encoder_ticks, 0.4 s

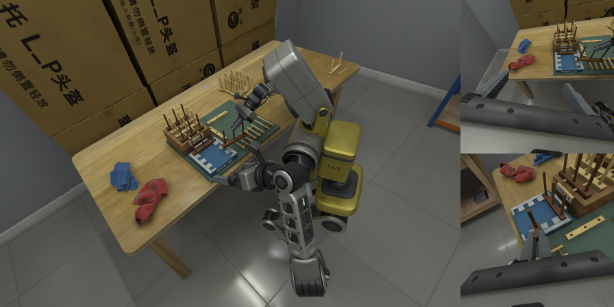R joints 68 42 -54 133 -115 75 33, 403 -28 159, 47 59 -65, 78 -63 -1, 7. L joints 113 117 -31 136 -53 91 0, 205 335 347, 85 -16 -50, -37 -86 -36, 110. Torso joints 240. Base. Camera -46 695 912, 38 -56 -74, -89 -43 -13
2823,2520,1435,3564,738,2901,2428,7,3337,3378,1694,3600,1446,3079,2044,110,240,0,0,2048

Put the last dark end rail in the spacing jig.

2870,2336,1358,3433,714,2876,2385,0,3337,3378,1694,3600,1447,3079,2044,110,240,0,0,2048
